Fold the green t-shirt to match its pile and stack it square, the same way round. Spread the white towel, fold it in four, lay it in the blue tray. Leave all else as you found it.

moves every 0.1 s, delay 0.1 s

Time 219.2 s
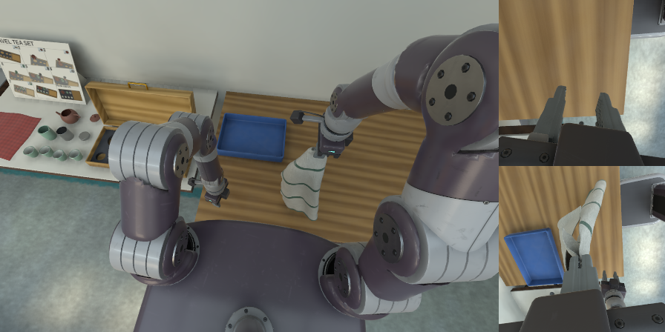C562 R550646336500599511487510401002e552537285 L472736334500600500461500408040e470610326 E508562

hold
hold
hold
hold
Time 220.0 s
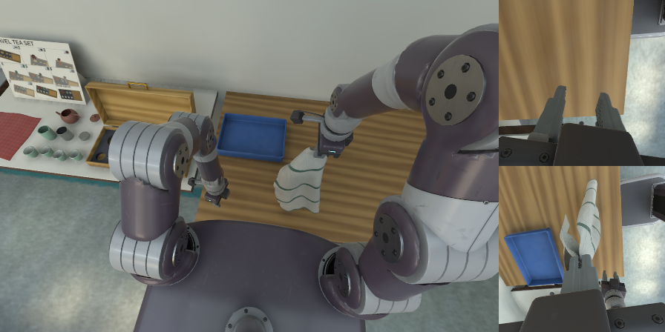C562 R550646336500599511487511401002e552537285 L472736334500600500461500408040e470610326 E508562

hold
hold
hold
hold
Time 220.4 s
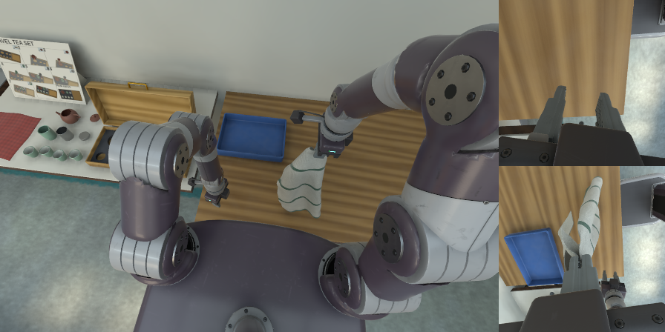C562 R550646336500599511487511401002e552537285 L472736334500600500461500408040e470610326 E508562

hold
hold
hold
hold
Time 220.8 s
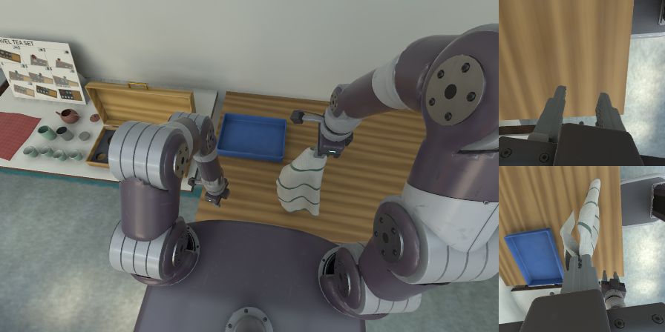C562 R550646336500599511487511401002e552537285 L472736334500600500461500408040e470610326 E508562

hold
hold
hold
hold
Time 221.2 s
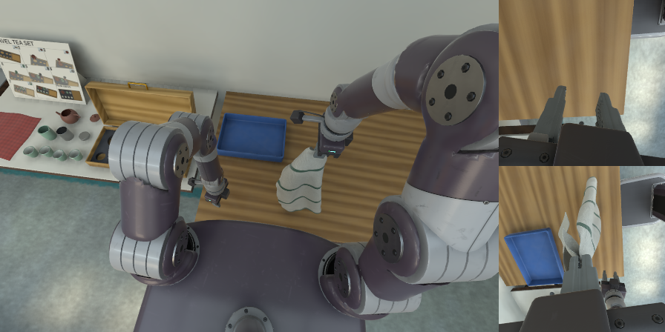C562 R550646336500599511487511401002e552537285 L472736334500600500461500408040e470610326 E508562

hold
hold
hold
hold
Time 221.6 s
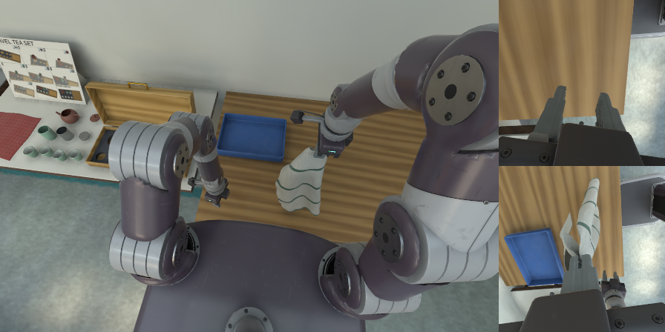C562 R550646336500599511487511401002e552537285 L472736334500600500461500408040e470610326 E508562

hold
hold
hold
hold
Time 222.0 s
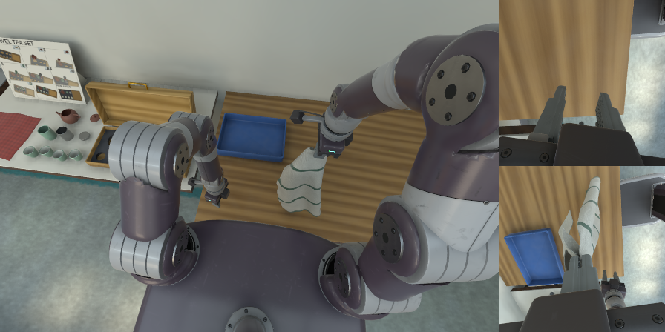C562 R550646336500599511487511401002e552537285 L472736334500600500461500408040e470610326 E508562

hold
hold
hold
hold
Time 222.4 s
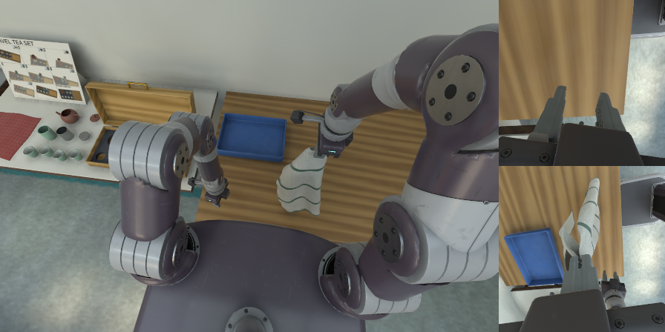C562 R550646336500599511487511401002e552537285 L472736334500600500461500408040e470610326 E508562

hold
hold
hold
hold
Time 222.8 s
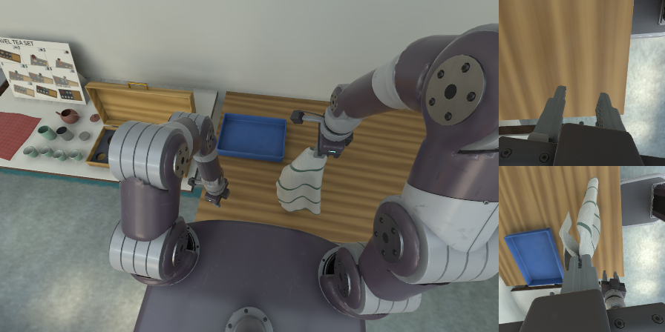C562 R550646336500599511487511401002e552537285 L472736334500600500461500408040e470610326 E508562

hold
hold
hold
hold
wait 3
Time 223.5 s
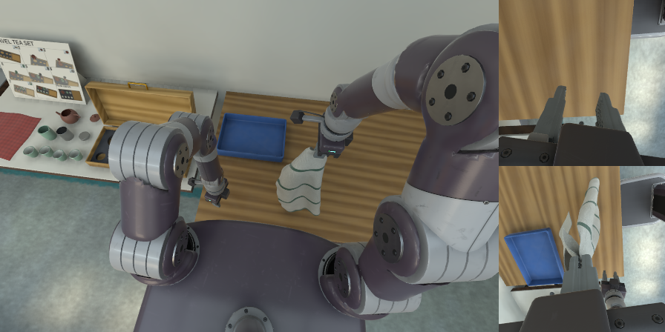C562 R550646336500599511487511401002e552537285 L472736334500600500461500408040e470610326 E508562

hold
hold
hold
R500499499500493499500
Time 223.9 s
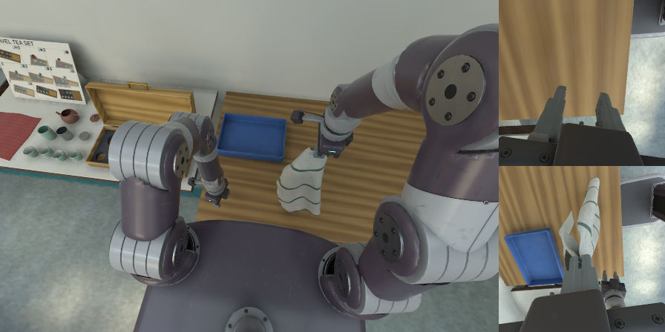C562 R550646336500599511487511401002e552537285 L472736334500600500461500408040e470610326 E508562

R500499499500485498500
R500499499500481498500
R500499499500481498500
R501498499500481498500
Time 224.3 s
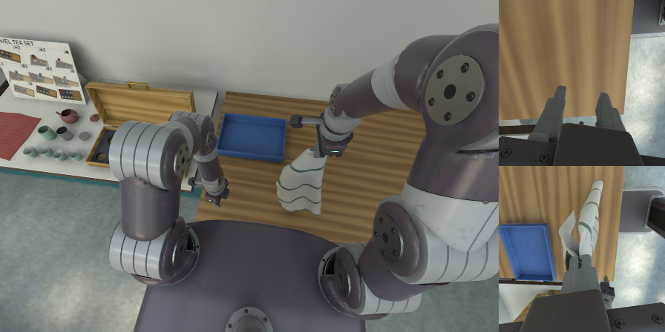C562 R550646336500599510505510401002e552537285 L472736334500600500461500408040e471610326 E508562

R501498499500481498500
R501498499500482498500
R501498500500482498500
R501498500500481498500
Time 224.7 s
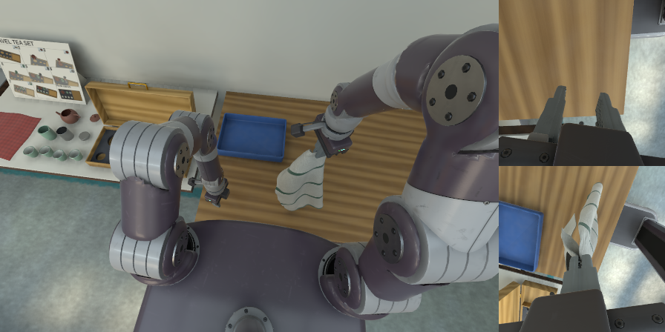C562 R550646336500599510533510406002e552537284 L472736334500600500461500408040e471610326 E508562

R500498500500481498500
R501498500500482498500
R501498500500482498500
R501498500500481498500
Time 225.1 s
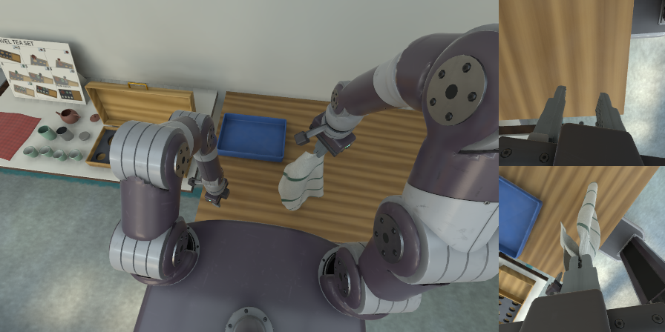C562 R551645337500599510558508419002e552537284 L472736334500600500461500408040e471610326 E508562

R501498500500481498500
R501498500500481498500
R501498500500482498500
R501498500500482499500
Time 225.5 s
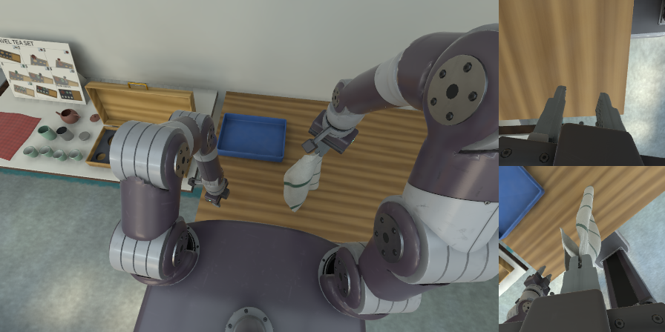C562 R551645337500599510579506439002e552537285 L472736334500600500461500408040e471610326 E508562

R501498500500481499500
R501498500500482498500
R501498499500482498500
R501498499500482498500
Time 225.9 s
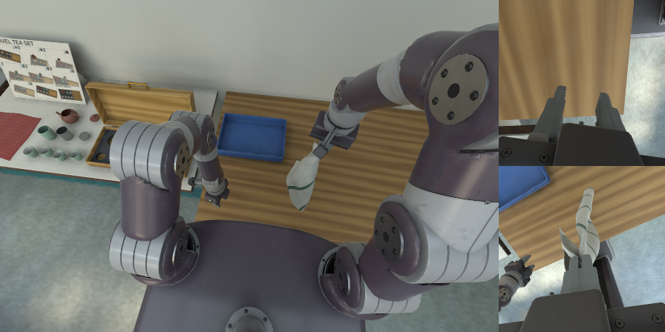C562 R552644338500599510594504467002e553537284 L472736334500600500461500408040e471610326 E508562

R501498500501481498500
R501498500501481498500
R501498500500481498500
R501498500500482498500
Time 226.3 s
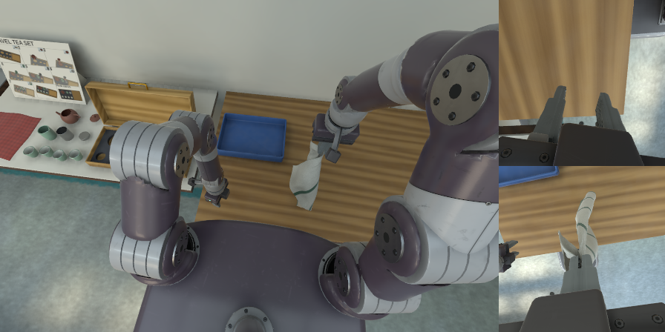C562 R552644338500599511600501495003e553537284 L472736334500600500461500408040e471610326 E508562

R501498500500482498500
R501498500500482498500
R501498500500482498500
R501498500500482498500
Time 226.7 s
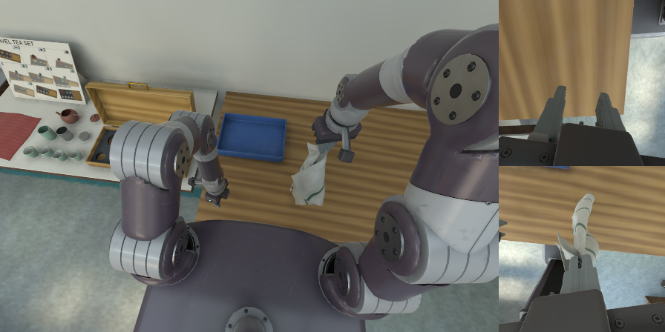C562 R553643339500599510597498523003e553537284 L472736334500600500461500408040e471610326 E508562

R501498500500481498500
R501499500500481498500
R501499500500482498500
R501498500500482498500
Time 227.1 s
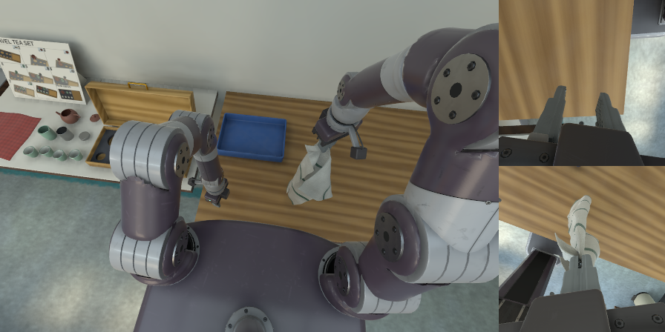C562 R553643340500599510587495549003e553537285 L472736334500600500461500408040e471610326 E508562

R502498499500481498500
R502498499501481498500
R501498500501482498500
R501498500500482498500
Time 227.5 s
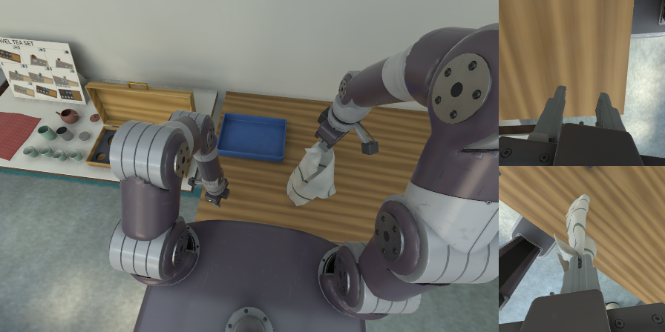C562 R554642340500599511572493569003e553537284 L472736334500600500461500408040e471610326 E508562

R501499500500481498500
R500499500500481498500
R500499499500482498500
R500498499500482498500
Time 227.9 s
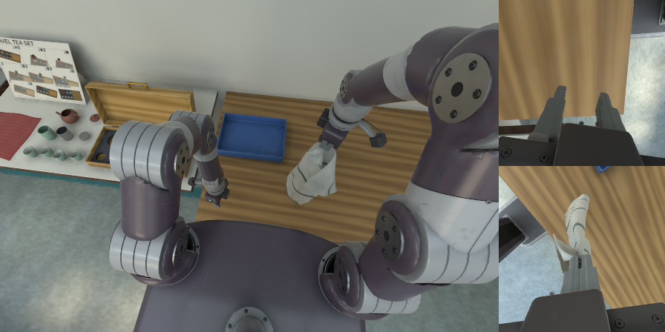C562 R554642340500599511550491586003e553537285 L472736334500600500461500408040e471610326 E508562

R501498499500481498500
R501499499500481498500
R500499499500483498500
R500499499500490499500
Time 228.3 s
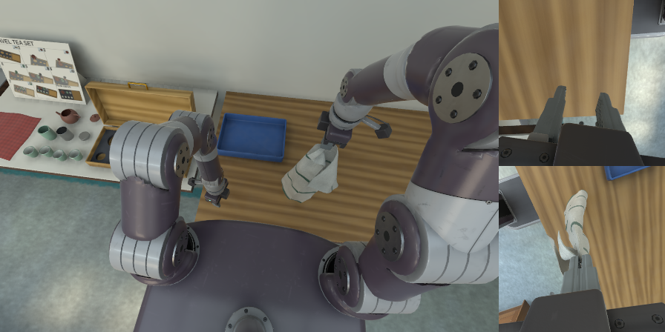C562 R554642340500599510523490597003e554537285 L472736334500600500461500408040e471610326 E508562

hold
hold
hold
hold
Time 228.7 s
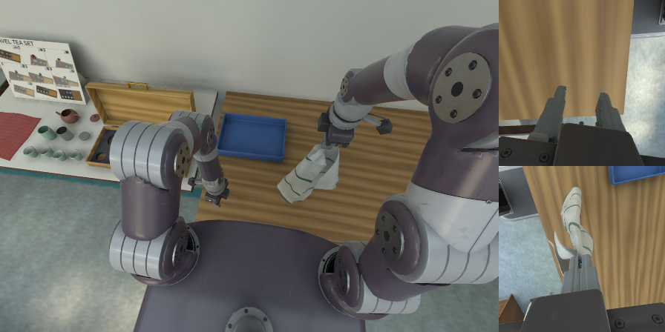C562 R554642340500599510514490598003e554537285 L472736334500600500461500408040e471610326 E508562

R499499499501499500500
R498499498
R499499498500500500500
hold
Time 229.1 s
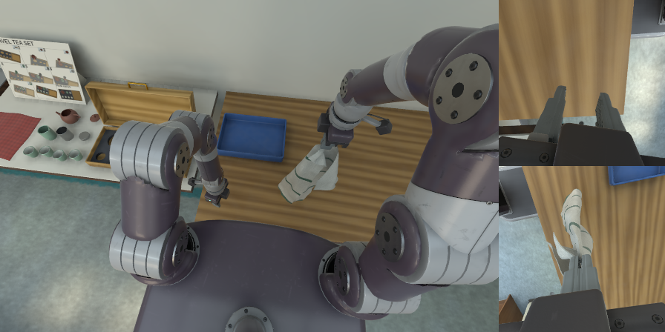C562 R554642340500599511513489599003e553537284 L472736334500600500461500408040e471610326 E508562

hold
hold
hold
hold
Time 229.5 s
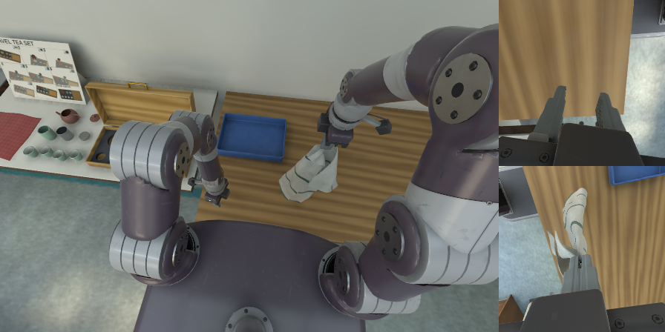C562 R554642340500599511514490598003e553537284 L472736334500600500461500408040e471610326 E508562

hold
hold
hold
hold
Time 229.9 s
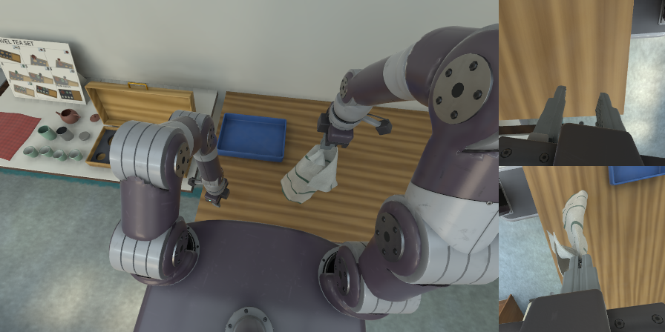C562 R554642340500599511514490598003e553537284 L472736334500600500461500408040e471610326 E508562

hold
hold
hold
hold
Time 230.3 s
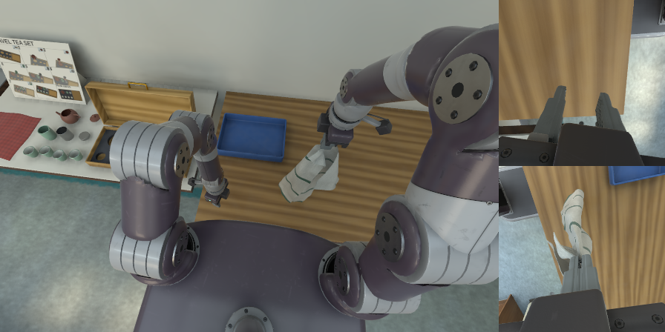C562 R554642340500599511514490598003e553537284 L472736334500600500461500408040e471610326 E508562

hold
hold
hold
hold
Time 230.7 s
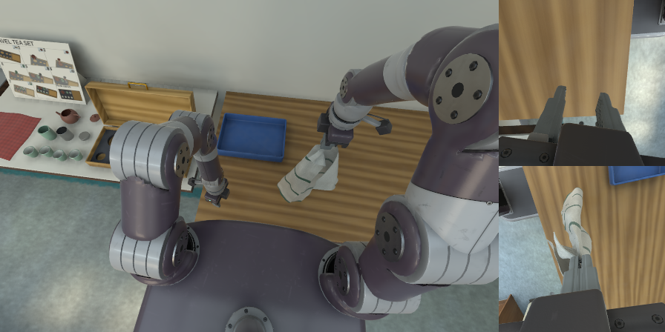C562 R554642340500599511514490598003e553537284 L472736334500600500461500408040e471610326 E508562

hold
hold
hold
hold
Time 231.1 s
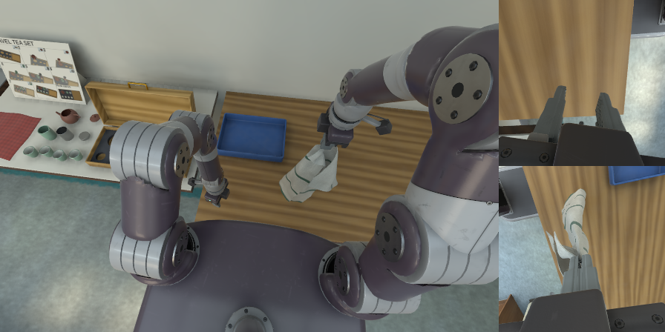C562 R554642340500599511514490598003e553537284 L472736334500600500461500408040e471610326 E508562

hold
hold
hold
hold
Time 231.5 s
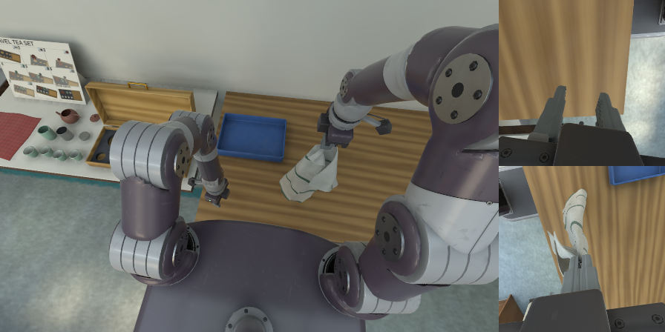C562 R554642340500599511514490598003e553537284 L472736334500600500461500408040e471610326 E508562

hold
hold
hold
hold
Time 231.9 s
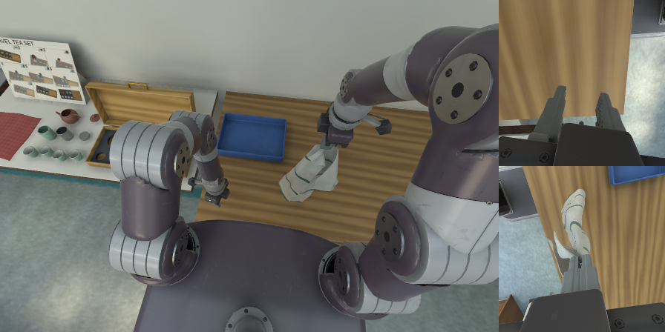C562 R554642340500599511514490598003e553537284 L472736334500600500461500408040e471610326 E508562

hold
hold
hold
hold
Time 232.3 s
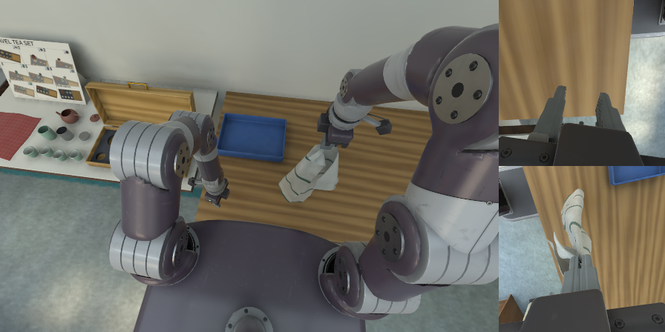C562 R554642340500599511514490598003e553537284 L472736334500600500461500408040e471610326 E508562

hold
hold
hold
hold
